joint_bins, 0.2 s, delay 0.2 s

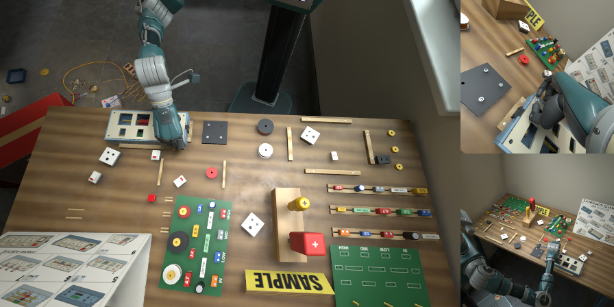R joints 44 45 -42 99 59 -64 1, 595 -144 36, 5 4 -100, 81 58 6, 7, tips 17 30 106, 19 61 108, 6 43 72, -10 40 64, -21 39 58. Torso joints 645. Base. Camera 776 104 667, -30 -12 -95, -39 92 1

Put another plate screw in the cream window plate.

133 129 130 133 130 121 132 23 128 128 128 128 128 128 128 128 128 128 128 128 128 128 128 128 128 128 128
